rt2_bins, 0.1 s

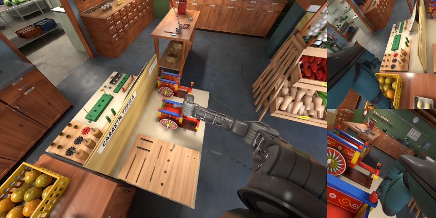R 475 -596 1078, 21 -26 -94, 37 -87 32, 0, tips 21 44 80, 17 46 124, 6 44 75, -10 40 66. L 420 401 1542, 0 0 -100, -88 47 0, 96, tips 15 12 123, 21 -106 124, 4 -106 125, -13 -107 122. Base. Head -48 55. Camera 209 -54 1807, 39 -43 -81, -74 -67 0

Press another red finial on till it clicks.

0 127 129 125 128 128 126 255 128 128 128 128 128 128 128 128 128 128 128 128 128 128 128 128 128 128 0 128 128 128 128 128 128 128 128 128 128 128 128 128 128 128 128 128
